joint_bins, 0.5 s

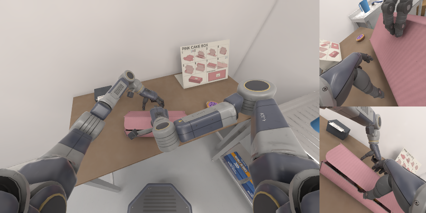R joints 13 84 -106 118 25 -90 104, 422 22 139, 25 4 -97, 96 15 25, 80, tips 14 1 126, 21 96 126, 4 97 125, -12 94 122, -28 93 108. L joints 10 62 -47 37 83 -85 -72, 574 42 58, -17 -9 -98, -3 100 -9, 96, tips 15 12 123, 24 -105 124, 6 -106 125, -10 -40 67, -22 -39 60. Torso joints 572. Base. Head 0 50. Camera 112 0 628, 64 0 -77, 0 -100 0

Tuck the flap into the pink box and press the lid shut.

138 154 179 107 192 136 78 226 128 122 127 127 130 127 128 129 128 128 131 128 128 132 126 127 127 128 125 128 129 125 255 128 128 128 128 128 128 128 128 128 128 128 128 128 128 128 132 128 128 128 128 128
